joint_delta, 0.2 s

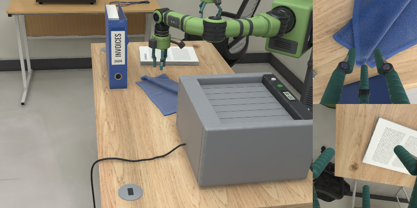R joints 119 1 -107 73 -58 85 -114, 474 54 225, 0 0 -100, 0 100 0, 102. L joints 97 68 -100 84 93 -86 66, 487 431 95, 1 0 -100, -77 64 0, 35. Torso joints 598. Camera -484 1851 839, 50 -72 -48, -81 -58 4

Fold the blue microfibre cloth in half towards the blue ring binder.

R501500500501500499501501 L511633514728484474478500
